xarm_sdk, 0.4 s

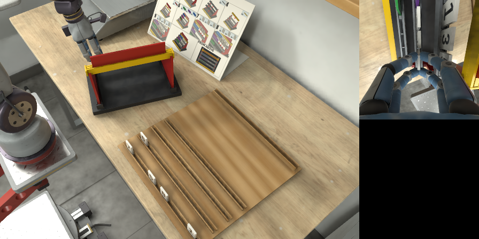R 600 90 162, 12 -14 -98, -35 -93 9, 0, tips 19 -8 147, 18 8 147, -18 4 146, -18 -6 145. Base. Camera 332 -745 900, 36 47 -80, 79 -61 0
arm.set_servo_cartesian([599.6, 89.7, 161.7, 174.8, -9.5, -19.9])
arm.set_gripper_position(3)
arm.move_thumb(18.7, -8.4, 146.8)
arm.move_index(18.4, 8.0, 147.3)
arm.move_middle(-18.4, 4.5, 145.8)
arm.move_ring(-18.4, -6.4, 145.5)
base.move(0.0, 0.0, 0.0)

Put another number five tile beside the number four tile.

arm.set_servo_cartesian([598.3, 89.7, 155.1, 174.7, -5.6, -19.4])
arm.set_gripper_position(0)
arm.move_thumb(18.6, 4.3, 141.0)
arm.move_index(18.4, -11.0, 138.3)
arm.move_middle(-18.4, -10.2, 138.1)
arm.move_ring(-18.4, 7.6, 138.7)
